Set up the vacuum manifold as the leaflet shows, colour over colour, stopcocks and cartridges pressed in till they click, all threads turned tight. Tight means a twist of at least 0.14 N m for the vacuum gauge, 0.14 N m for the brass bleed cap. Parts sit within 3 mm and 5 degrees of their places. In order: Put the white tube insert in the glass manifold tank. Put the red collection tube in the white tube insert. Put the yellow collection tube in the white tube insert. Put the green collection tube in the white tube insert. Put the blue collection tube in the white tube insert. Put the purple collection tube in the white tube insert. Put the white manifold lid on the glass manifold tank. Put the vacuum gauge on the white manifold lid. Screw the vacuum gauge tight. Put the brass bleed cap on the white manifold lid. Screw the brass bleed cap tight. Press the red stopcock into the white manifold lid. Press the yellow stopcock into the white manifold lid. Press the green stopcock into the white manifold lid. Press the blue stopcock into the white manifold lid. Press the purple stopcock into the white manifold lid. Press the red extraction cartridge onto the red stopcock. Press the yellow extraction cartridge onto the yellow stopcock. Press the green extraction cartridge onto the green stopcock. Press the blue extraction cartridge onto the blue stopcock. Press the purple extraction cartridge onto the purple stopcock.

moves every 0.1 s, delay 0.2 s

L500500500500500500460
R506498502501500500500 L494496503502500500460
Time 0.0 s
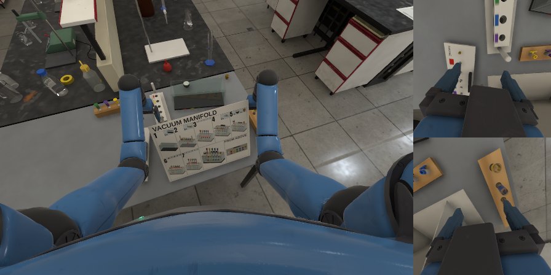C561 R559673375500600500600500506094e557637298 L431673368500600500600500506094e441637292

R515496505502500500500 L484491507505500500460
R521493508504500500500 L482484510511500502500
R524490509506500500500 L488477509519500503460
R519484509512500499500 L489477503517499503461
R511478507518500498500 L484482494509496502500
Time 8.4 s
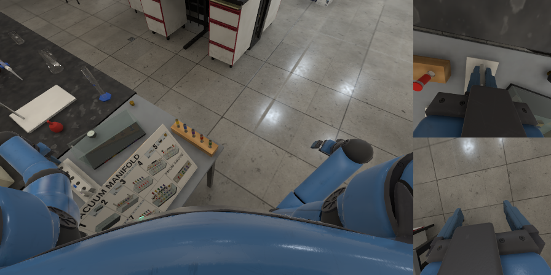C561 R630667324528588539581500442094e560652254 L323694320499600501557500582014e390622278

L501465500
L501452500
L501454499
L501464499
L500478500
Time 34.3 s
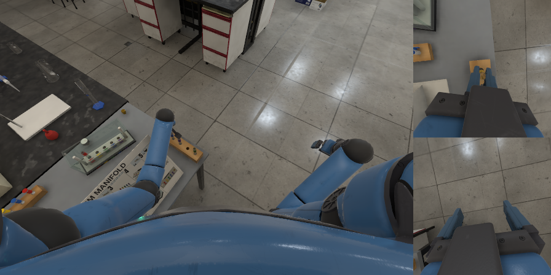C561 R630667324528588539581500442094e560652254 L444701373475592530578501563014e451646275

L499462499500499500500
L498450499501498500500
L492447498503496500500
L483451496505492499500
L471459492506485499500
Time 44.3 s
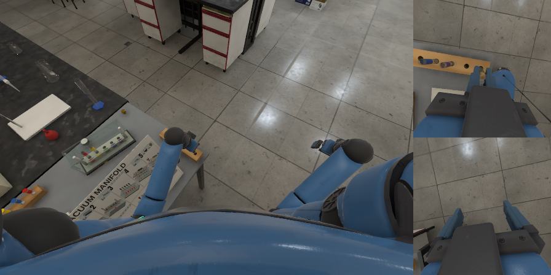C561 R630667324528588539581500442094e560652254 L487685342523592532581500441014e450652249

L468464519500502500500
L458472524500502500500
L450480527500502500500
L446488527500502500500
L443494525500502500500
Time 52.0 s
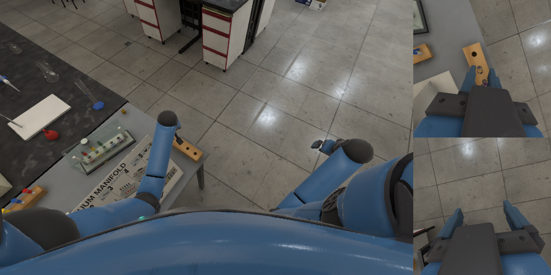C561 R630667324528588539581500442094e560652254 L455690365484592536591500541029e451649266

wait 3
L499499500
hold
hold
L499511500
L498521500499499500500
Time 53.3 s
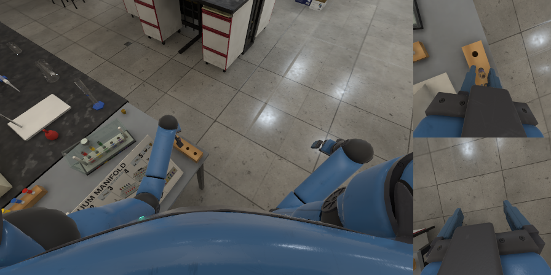C561 R630667324528588539581500442094e560652254 L454699365484592535591500542029e451649266

hold
L500500499500500500470
hold
hold
L500499500
hold
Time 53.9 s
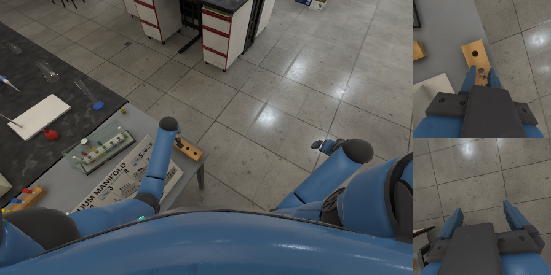C561 R630667324528588539581500442094e560652254 L454700365484592535591500542023e451649265

hold
L500492500
L500478500
L500463500
L498450500500501500500
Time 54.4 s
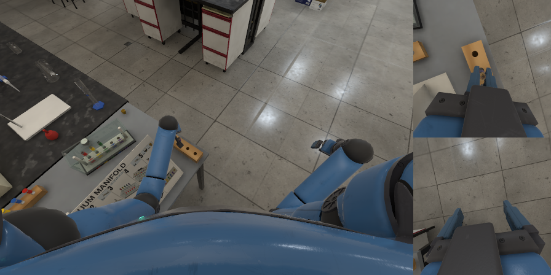C561 R630667324528588539581500442094e560652254 L454698365484592535591500542014e451649265

L492447500500503500500
L484452499500507501500
L473459498500512501500
L462467497499516500500
L452476497499520500500
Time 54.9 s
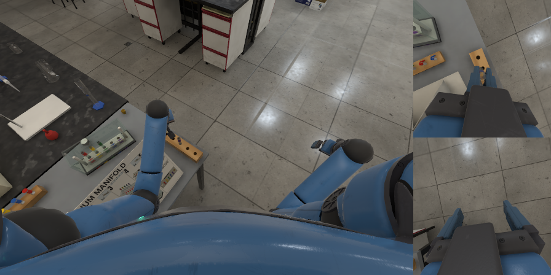C561 R630667324528588539581500442094e560652254 L449672365487592537594500534014e450648269

L445484496500524500500
L441492495500525500500
L440497494500525501500
L441499494500526501500
L441501494501526500500
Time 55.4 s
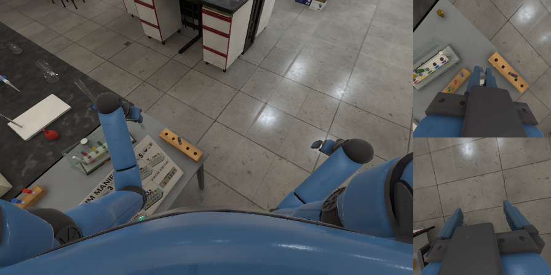C561 R630667324528588539581500442094e560652254 L421662362504592538600499492014e440647272

L440501494500526500500
L440502494500526501500
L445508494500524501500
L453519494500521501500
L464531495501516501500
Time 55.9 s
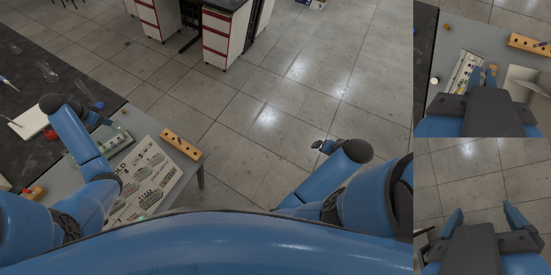C561 R630667324528588539581500442094e560652254 L387663359522592532583499445014e421640280

L477542497501510501500
L488543498500505501500
L496534499
L499522500
L501511500500500501500
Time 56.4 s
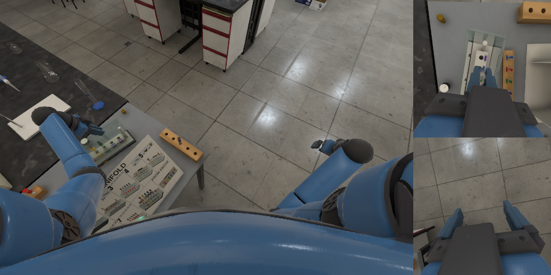C561 R630667324528588539581500442094e561652254 L373682357529592527569499428014e410633283

L501504500
hold
hold
hold
L500505500
L500512499
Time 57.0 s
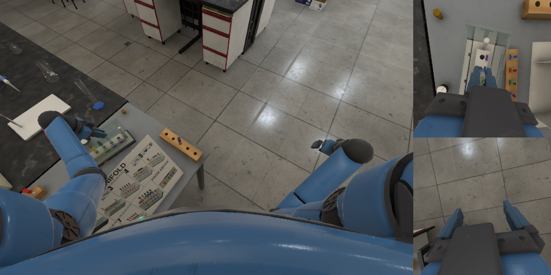C561 R630667324528588539581500442094e560652254 L373687357528592527569500428014e410634282

L499516500
L499517500
L500517500
L500515500
L500508500
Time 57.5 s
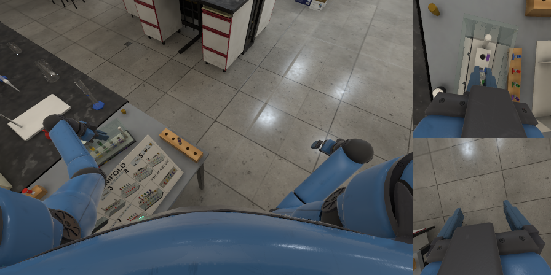C561 R630667324528588539581500442094e560652254 L372694357529592527569500427014e410633283

hold
hold
L500501499499500500515
hold
L500501500500500500500
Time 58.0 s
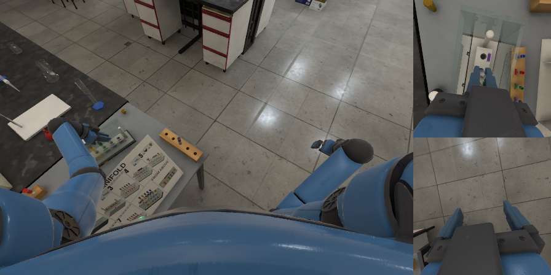C561 R630667324528588539581500442094e560652254 L372698357528592527569500428014e410633283

hold
L500500500
hold
L500496500
L500483500
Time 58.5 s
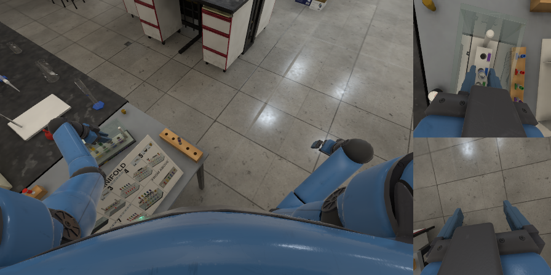C561 R630667324528588539581500442094e560652254 L372698357528592527569500428029e410633283

L501469499
L506461500500499500500
L514459500500496500500
L530462500500491500500
L546468501500487499500
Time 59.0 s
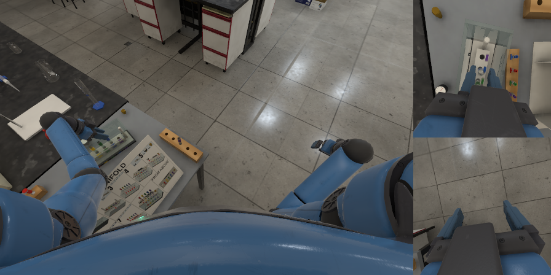C561 R630667324528588539581500442094e560652254 L373688357528592527569500428029e411634282

L557475501499484499500
L561480501499482499500
L563484501500482499500
L563487501500482499500
L563488500500481499500
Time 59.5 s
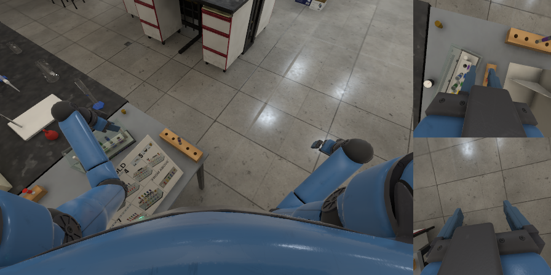C561 R630667324528588539581500442094e560652254 L398669357519592533586500449029e427643275

L563488500500481500500
L563490500500482500500
L562493500500482499500
L560500500500482499500
L556508501500483499500
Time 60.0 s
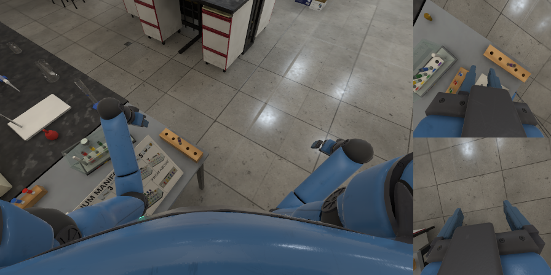C561 R630667324528588539581500442094e560652254 L433663358506592538598501482029e443648267

L547520500500486499500
L536531499500489499500
L524541499500493499500
L515546500500496500500
L507540500501498500500
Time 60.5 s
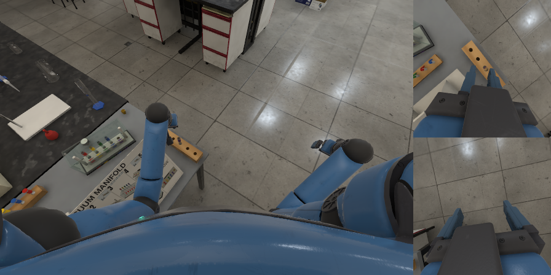C561 R630667324528588539581500442094e560652254 L461670357495592538599500512029e451649263

L502529500501499499500
L500517499
L500508500
hold
hold
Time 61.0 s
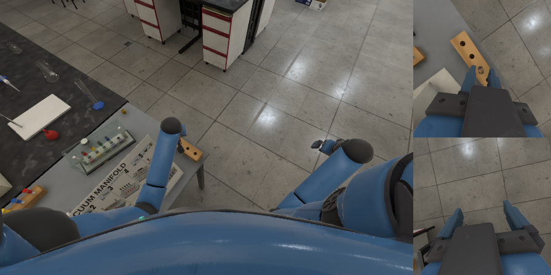C561 R630667324528588539581500442094e560652254 L466688357494592538599500517029e451650259

hold
L500510500
L500521500
L500525499
L500522499
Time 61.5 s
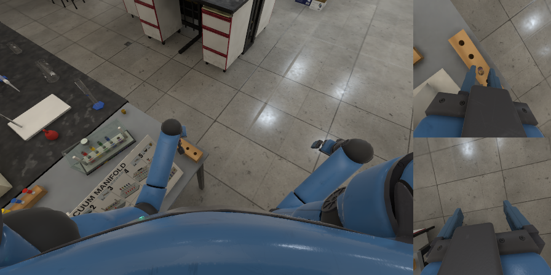C561 R630667324528588539581500442094e560652254 L466693358494592538599500516029e451650258

L500513499
hold
L500500500
hold
L500500500500500500470
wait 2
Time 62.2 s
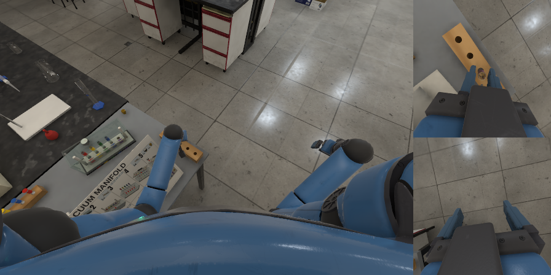C561 R630667324528588539581500442094e560652254 L466701358494592538599500516029e451651257

hold
hold
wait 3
L500497500
L500484500
L500468500
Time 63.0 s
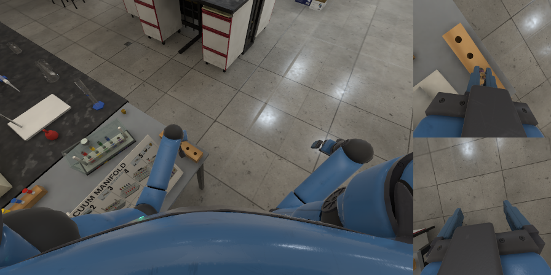C561 R630667324528588539581500442094e560652254 L466701357494592538599500516014e451651257

L498453500500501501500
L494443501500502501500
L484444502500505500500
L472454502499509500500
L457467504499514500500
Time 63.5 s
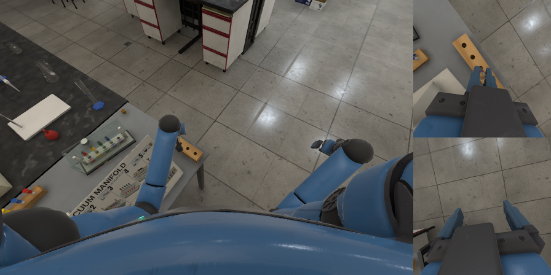C561 R630667324528588539581500442094e560652254 L465684358494592539599500515014e451650260

L445478505500518500500
L440485506500519500500
L439488505500519501500
L439489505500520501500
L439490505500520501500
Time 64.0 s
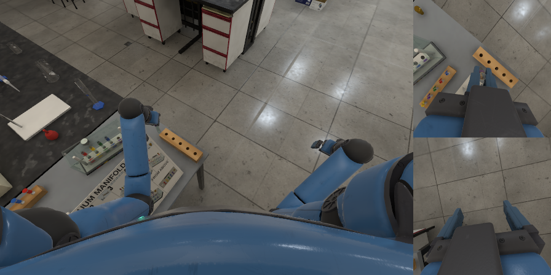C561 R630667324528588539581500442094e560652254 L440664360506592538599499487014e445648268

L439491505500520501500
L439494505500520500500
L440501504500519500500
L444510503501518501500
L454521503501515501500
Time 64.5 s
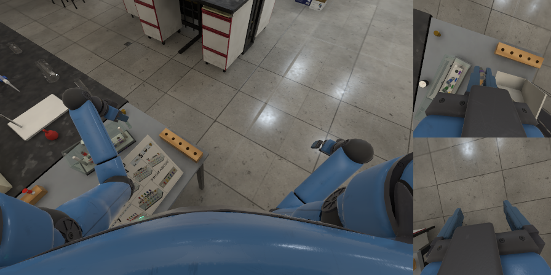C561 R630667324528588539581500442094e560652254 L406659363520592534586500450014e427641280

L464530503500511501500
L475540501500508501500
L485546501500505501500
L493541501500502501500
L498530501
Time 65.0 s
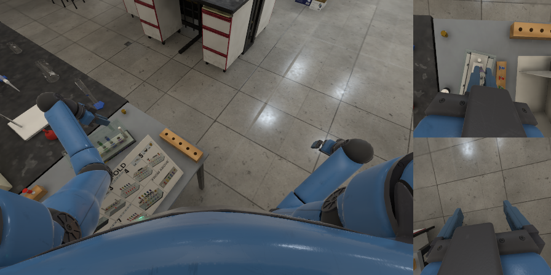C561 R630667324528588539581500442094e561652254 L382672364529592528570499429014e414633286

L501517500
L501507499
L501502500
hold
hold
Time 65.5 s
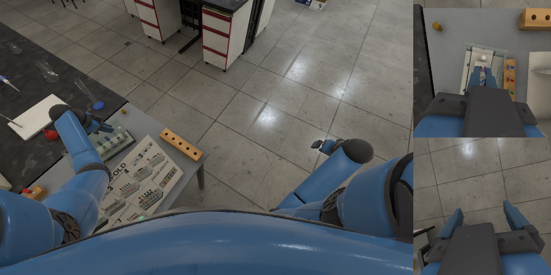C561 R630667324528588539581500442094e560652254 L380686364528592527569500428014e413633286

hold
L500506499
L500512499
L500516499
L500518500
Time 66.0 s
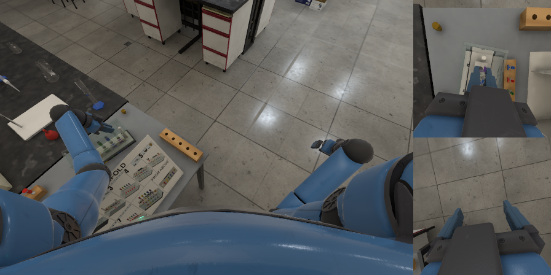C561 R630667324528588539581500442094e560652254 L380688364528592527569500427014e413633286

L500518500
L500516500
L500509499
hold
L500500500
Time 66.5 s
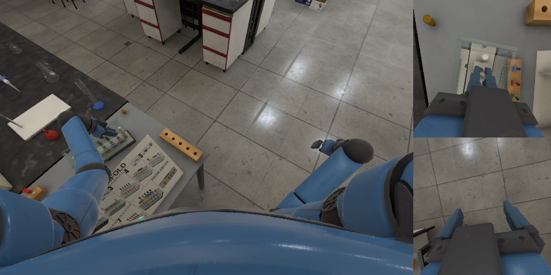C561 R630667324528588539581500442094e560652254 L380697364529592527569500428014e413633286

hold
hold
L500500500500501500515
hold
hold
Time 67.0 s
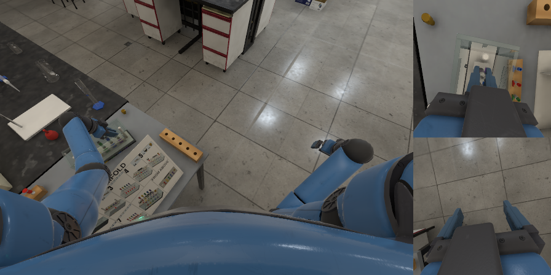C561 R630667324528588539581500442094e560652254 L380698364528592527569500427014e413633286

hold
hold
hold
L500497500
L500485500
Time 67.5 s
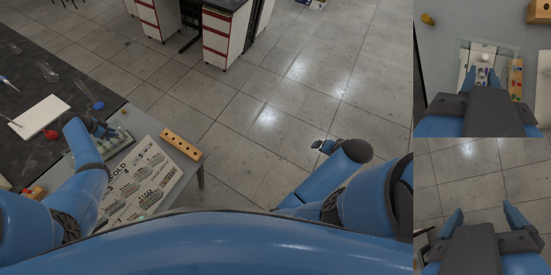C561 R630667324528588539581500442094e560652254 L380698364529592527568500427029e412632286

L500471499
L498460497500499500500
L494454494500497500500
L485457486500494500500
L476465477499491500500
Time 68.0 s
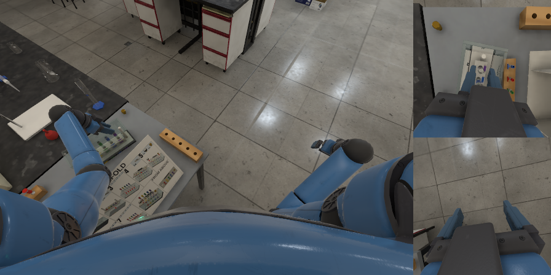C561 R630667324528588539581500442094e560652254 L379684363528592527569500428029e413633285

L466474467499487500500
L459482460499484501500
L458489455498482501500
L459494453498482501500
L461499450498481500500
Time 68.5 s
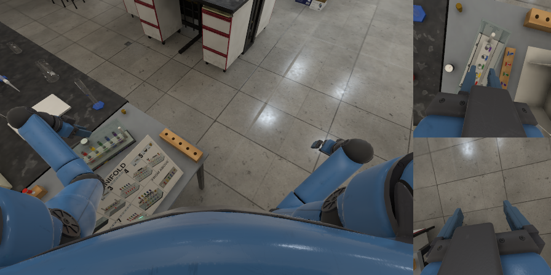C561 R630667324528588539581500442094e560652254 L362668347519593532584501446029e409635278

L464501449498480500500
L470503446498479501500
L476504443497479501500
L483503440497478500500
L490503439497478500500
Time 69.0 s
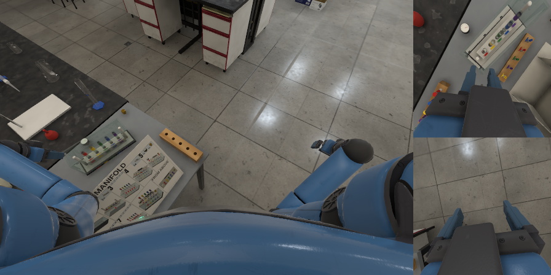C561 R630667324528588539581500442094e560652254 L343668318506594533598500482029e406639265

L499504439497479500500
L507504439498479500500
L514504440498479500500
L520505442497480500500
L524508444497481499500
